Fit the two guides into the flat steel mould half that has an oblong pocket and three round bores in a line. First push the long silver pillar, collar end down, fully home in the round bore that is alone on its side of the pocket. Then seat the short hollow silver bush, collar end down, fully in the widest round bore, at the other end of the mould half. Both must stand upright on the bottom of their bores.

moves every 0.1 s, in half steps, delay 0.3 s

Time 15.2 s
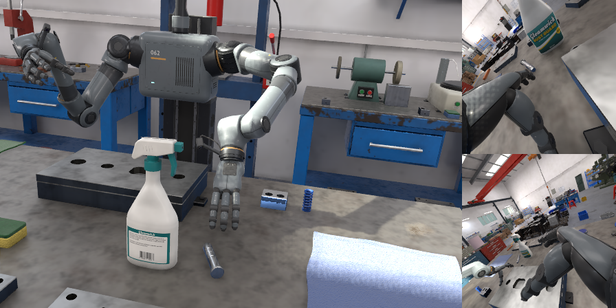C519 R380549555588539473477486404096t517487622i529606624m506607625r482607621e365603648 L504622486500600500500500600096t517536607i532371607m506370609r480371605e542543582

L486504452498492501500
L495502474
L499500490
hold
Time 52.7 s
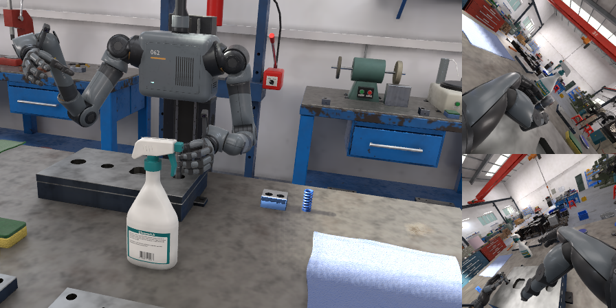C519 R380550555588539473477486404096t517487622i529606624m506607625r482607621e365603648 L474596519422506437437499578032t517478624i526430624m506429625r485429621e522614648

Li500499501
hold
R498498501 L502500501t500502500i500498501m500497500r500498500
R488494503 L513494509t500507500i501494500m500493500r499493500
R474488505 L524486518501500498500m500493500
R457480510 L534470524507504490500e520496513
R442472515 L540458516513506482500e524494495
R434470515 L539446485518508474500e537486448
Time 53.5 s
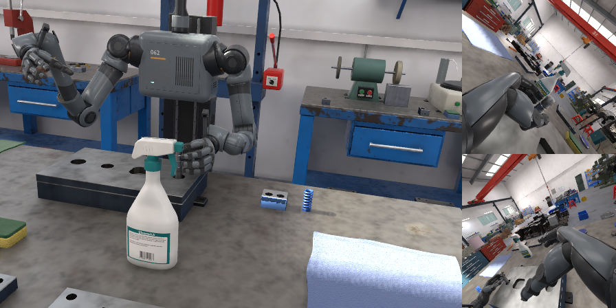C519 R378549555588539473477486404096t517487622i529606624m506607625r482607621e363602648 L476595520423507437437499578040t517481624i526425625m506425625r485424621e525614650

R435470514 L536440452521510471500e551474400
R446476509 L526448437523508471500e556460382
R462484507 L512464434523506471500e540454385
R479490506 L498480442523498471500
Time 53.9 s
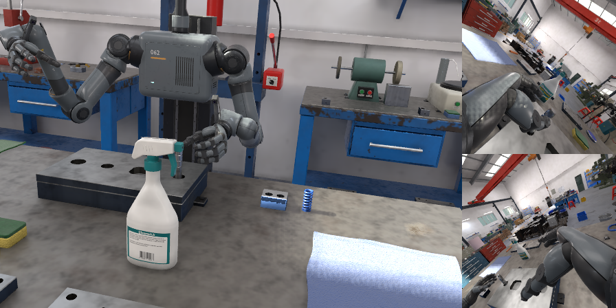C519 R367544558588539473477486404096t517487622i529606623m506607625r482607621e359598646 L483587521422522441440500580045t517484624i526423625m506422625r485422621e529612646

L486490450523492473500
R498500501 L476500453524490474500
L469506451526490474500e498440407
L465510450525490472500e504422405
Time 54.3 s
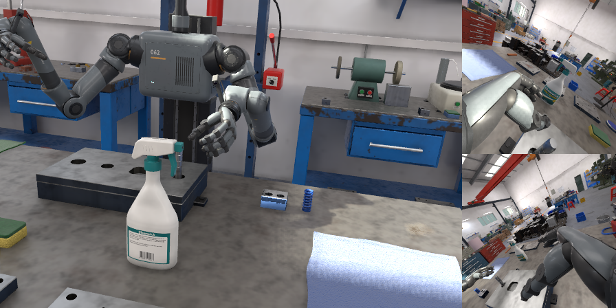C519 R358540560588539473477486404096t517487622i529606623m506607625r482607621e354594645 L486580506430551451442498581045t517484624i526423625m506422625r485422621e537601616

L465512450525490472500e495416410
L463516452523490473500e478416417
L464518454523490473500e466416424
L465522458526490474500e454418432
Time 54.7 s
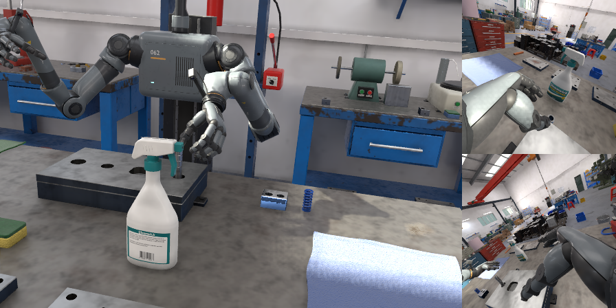C519 R358540560588539473477486404096t517487622i529606623m506607625r482607621e354595645 L480583495446573458435496576045t517484624i526423625m506422625r485422621e536586596

L470528461526490474500e444422441
L472532468523490473500e436424450
L475536472523490473500e426428459
L479538479524490474500e418438469
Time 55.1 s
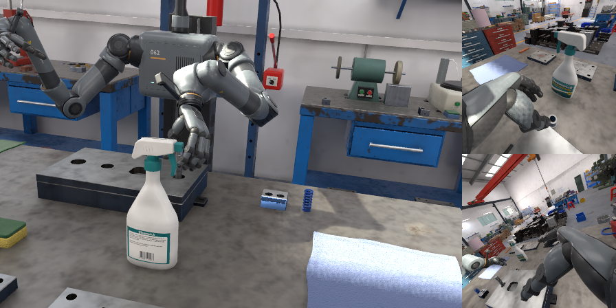C519 R358540560588539473477486404096t517487622i529606623m506607625r482607621e354595645 L474589485466589470428495569045t517484624i526423625m506422625r485422621e526568581

L485538484523492477500e415448480
L490534488516494483500e426460488
L495526495511494487500
L499514498
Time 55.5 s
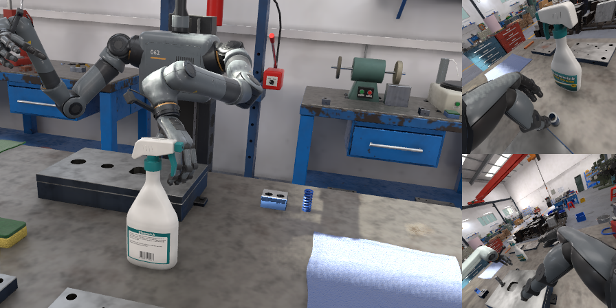C519 R358540560588539473477486404096t517487622i529606623m506607625r482607621e354595645 L470597480484597484423498564045t517484624i526423625m506422625r485422621e513556574

L500504500501500498500
hold
hold
hold
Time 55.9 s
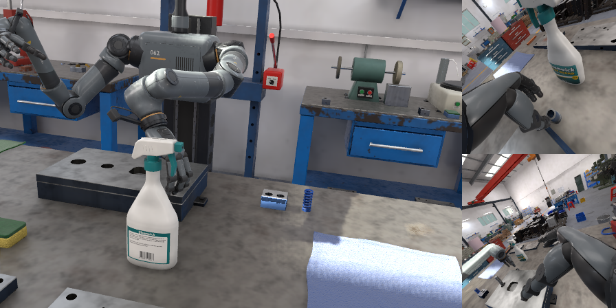C519 R358540560588539473477486404096t517487622i529606623m506607625r482607621e354595645 L469602478495600493420500560045t517484624i526423625m506422625r485422621e500550573

L499516498502502499500t500496500i500504500m500503500r500503500e494494502
L499530498502504499500t500494499i500502499m500501499r500505500e492496500
L499538498502504499500t501488498i500505499m500503499e492498502
L500542500502504499500t500499500i500501500m500501500e490502501
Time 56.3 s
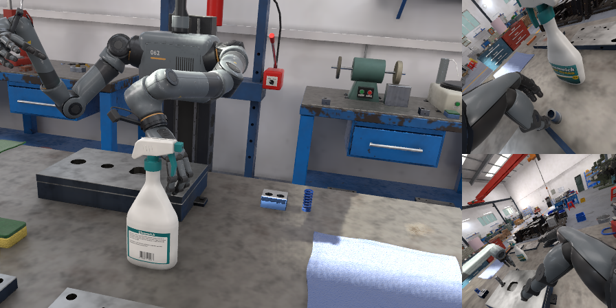C519 R358540560588539473477486404096t517487622i529606623m506607625r482607621e354595645 L470604478495600494421500561044t517483624i526423625m506422625r485422621e499549573

L500538500t500494499i500505500m500503500e488504501
L500536500t500504501i500500501m500501501e482504501
L500530500m500502500
L500522500i500498500
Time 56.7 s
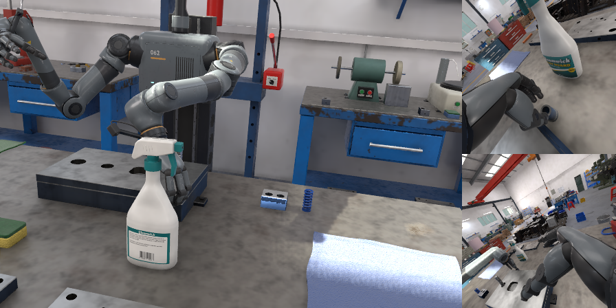C519 R358540560588539473477486404096t517487622i529606623m506607625r482607621e354595645 L470611478496600495422500563034t517476623i526427624m506425624r485426621e498549573

L500516500
hold
L500500500
hold
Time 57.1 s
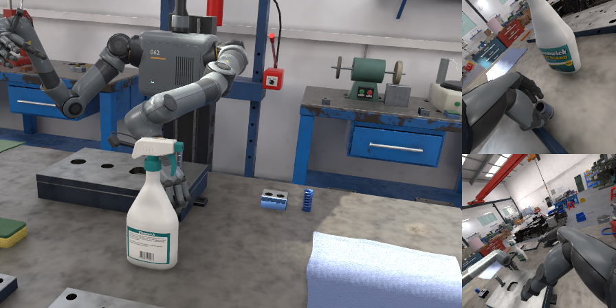C519 R358540560588539473477486404096t517487622i529606623m506607625r482607621e354594645 L470618478495600495422500563035t517479624i526427625m506427624r485426621e495550574

hold
Lt500497500i500503500m500503500r500503500
Lt500494500i499508500m500508500r501508500
Lm500505500r501507500
Lt500495500m500505500
Lt500497499m500501499r500505500
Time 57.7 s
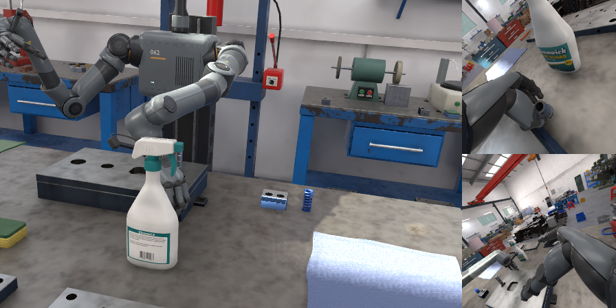C519 R358540560588539473477486404096t517487622i529606623m506607625r482607621e354594645 L470618478495600495422500563030t517476624i526430625m506430625r485430621e494551574

Lt500489497i500505498m500503499
Lt501482495i499509497m500505498
Lt502480494i499510497m500506498
L500496500i499510497m500508497r500501500
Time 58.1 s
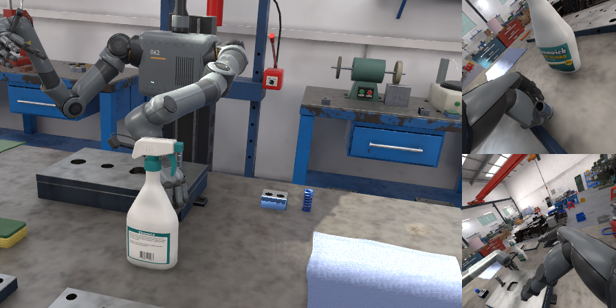C519 R358540560588539473477486404096t517487622i529606623m506607625r482607621e354594645 L470618478495600495422500563024t517474623i525434625m506433624r486437621e494551574

L500484500i499511497r500502500
L500468500
L496450501
L491436505
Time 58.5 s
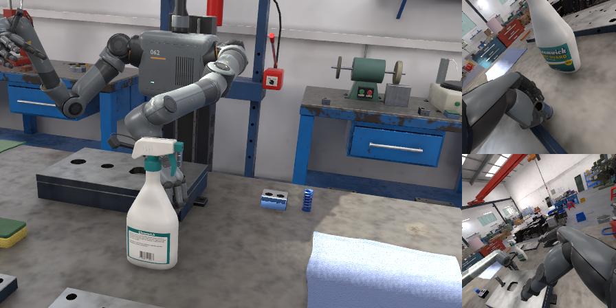C519 R358540560588539473477486404096t517487622i529606623m506607625r482607621e354594645 L469617478495600495422500563021t517471623i525435624m506433624r486438621e495550574

L483420507
L473410514499502498500
L453426532499510498500
L438450551500518500500
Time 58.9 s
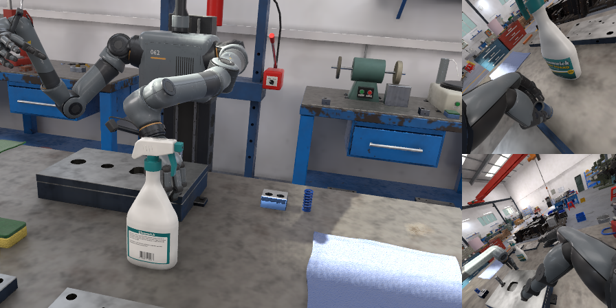C519 R358540560588539473477486404096t517487622i529606623m506607625r482607621e354594645 L468606478495600495422500563021t517472623i525435624m506433624r486440621e497547573

L430478562500524500500
L425496565500526500500
L424504568502526499500
L422504568502524499500
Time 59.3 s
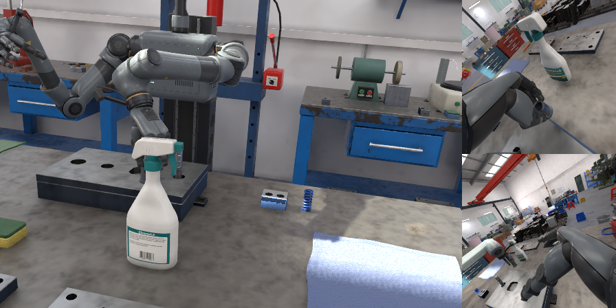C519 R358540560588539473477486404096t517487622i529606623m506607625r482607621e354594645 L456592486495600494429501570021t517471623i525435624m506433624r486440621e501542572

L422504568500524500500
L422504570500526500500
L422504570500526500500
L424502568501526502500
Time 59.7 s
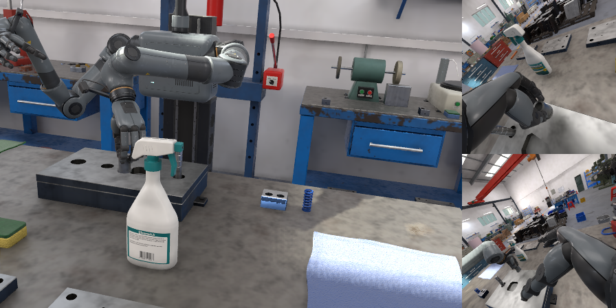C519 R358540560588539473477486404096t517487622i529606623m506607625r482607621e354594645 L439593501495600496444501583021t517471623i525435624m506433624r486440621e503543572

L426502563502524499500
L435504556500522500500
L449502546500516500500
L466500533500512500500
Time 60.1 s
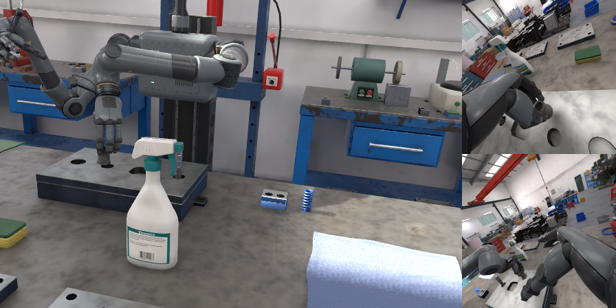C519 R358540560588539473477486404096t517487622i529606623m506607625r482607621e354594645 L420594518494600497463500593021t517471623i525435624m506433624r486440621e497544573

L482500518
L495500505
hold
L500498500
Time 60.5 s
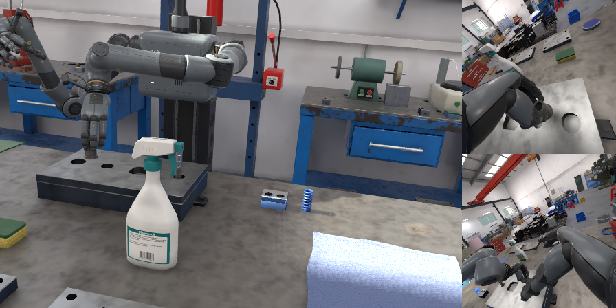C519 R358540560588539473477486404096t517487622i529606623m506607625r482607621e354594645 L411594525494600498472501596021t517472623i525435624m506433624r486440621e494544573

hold
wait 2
L488500508
L471502516502500499500
L457506525501500498500
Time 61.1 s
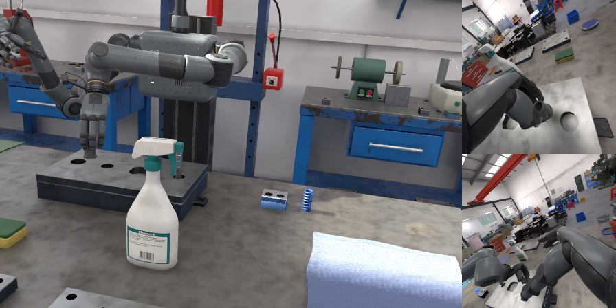C519 R358540560588539473477486404096t517487622i529606623m506607625r482607621e354594645 L411594525494600498472500596021t517471623i525435624m506433624r486440621e493544573

L451508526
L464514521
L482520511500500500500
L495524504
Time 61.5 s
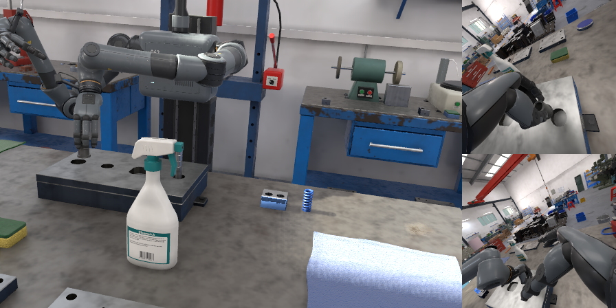C519 R358540560588539473477486404096t517487622i529606623m506607625r482607621e354594645 L402596530495600499472500596021t517471623i525435624m506433624r486440621e485544575

L500524500
L500524500t504482495i499510497m500509497
L498520501e499516502
L500512500
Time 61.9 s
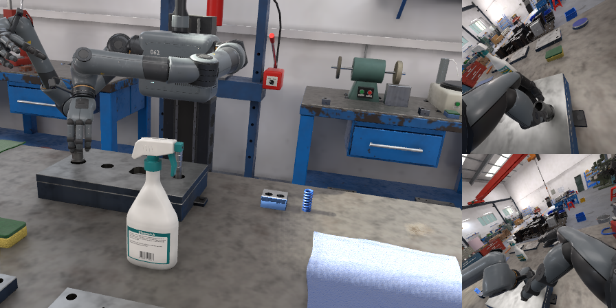C519 R358540560588539473477486404096t517487622i529606623m506607625r482607621e354594645 L400601531495600499472500596021t517471623i525435624m506433624r486440621e482546576

hold
hold
hold
L500502500
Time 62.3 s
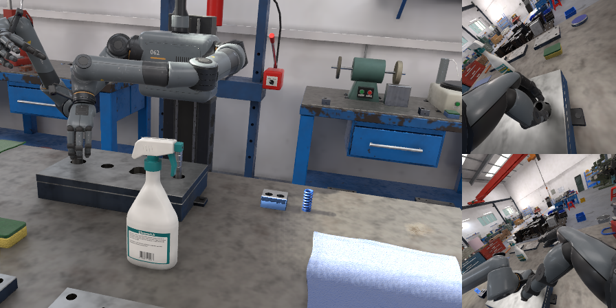C519 R358540560588539473477486404096t517487622i529606623m506607625r482607621e354595645 L400604531495600499472500596021t518471623i525435624m506433624r486440621e482548576

L500508500
L501512502t501482494
L500510500t500487496i499508498m500506498
L500506500t500496499i500503499m500502499
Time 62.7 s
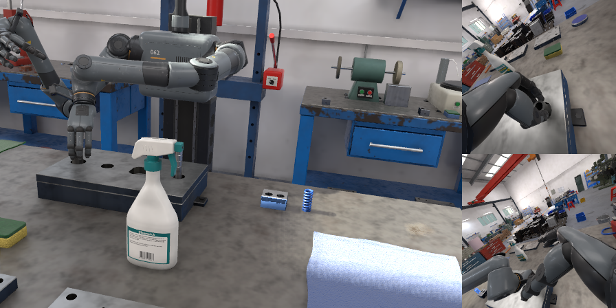C519 R358540560588539473477486404096t517487622i529606623m506607625r482607621e354595645 L400605531495600499472500596021t518471623i525435624m506433624r486440621e482548576

L501506502t501501500i500499500m500499500r500499500
Lt501501500m500499500r500498500
Lt501502500i500498500m500498500r500497500
Lt500502500i500497500m500498500r500497500
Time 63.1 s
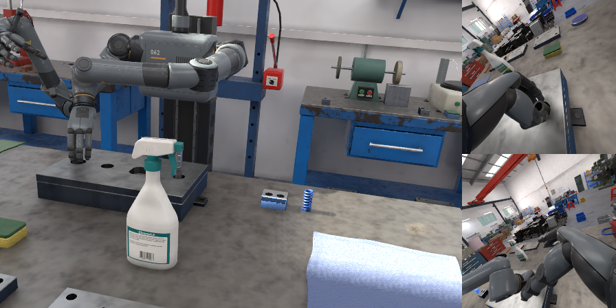C519 R358540560588539473477486404096t517487622i529606623m506607625r482607621e354594645 L400606531494600498472500596023t518473623i525435624m506432624r486439621e482549577

Lt500506500i501494500m500495500r499493500
Lt499507500i501493500m500494500r499489500
Lm500496500r499490500
Lt499503500
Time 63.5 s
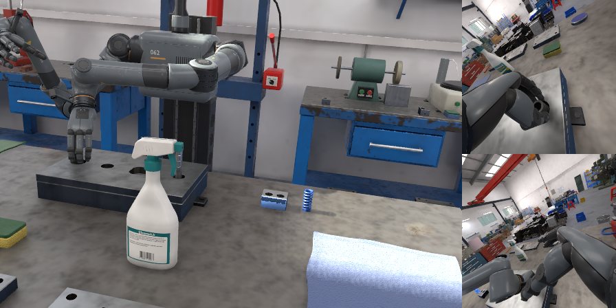C519 R358540560588539473477486404096t517487622i529606623m506607625r482607621e354595645 L400606531495600499472500596028t519475623i525432624m506430624r486436621e482549577

hold
hold
hold
Lt499500500
hold
